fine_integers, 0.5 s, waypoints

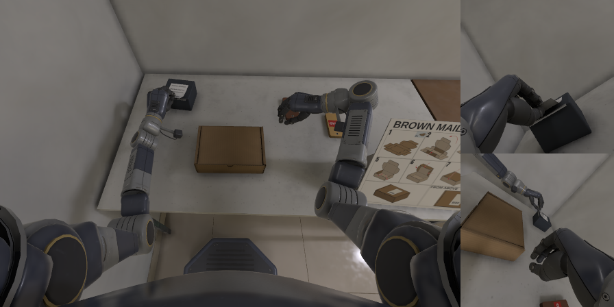R 553 -188 125, 11 32 -94, 31 89 34, 5, tips 15 36 125, 21 56 125, 4 56 125, -13 58 122, -28 60 109. L 689 238 101, 82 -12 -56, -56 8 -83, 0, tips 15 -41 124, 21 -52 126, 5 -53 125, -12 -48 121, -28 -49 110. Base. Head 0 60. Camera 102 0 681, 49 0 -87, 1 -100 0
55308,-18776,12452,5132,29954,5241,511,1497,3633,12455,2106,5643,12516,404,5644,12505,-1268,5776,12202,-2758,5973,10948,68917,23765,10100,-15330,17678,-9340,0,1501,-4080,12373,2076,-5189,12569,458,-5253,12530,-1240,-4837,12102,-2757,-4946,10967,0,0,0,83,10505

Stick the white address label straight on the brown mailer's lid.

55232,-18753,12486,5130,29947,5246,476,1451,3700,12409,2105,5663,12523,405,5662,12512,-1269,5768,12203,-2751,5968,10949,68818,23753,15848,-15336,17669,-9349,0,1587,-4985,12081,2014,-4598,12317,468,-5030,12377,-1221,-4731,12054,-2748,-4942,10967,-7,3,3,98,10503
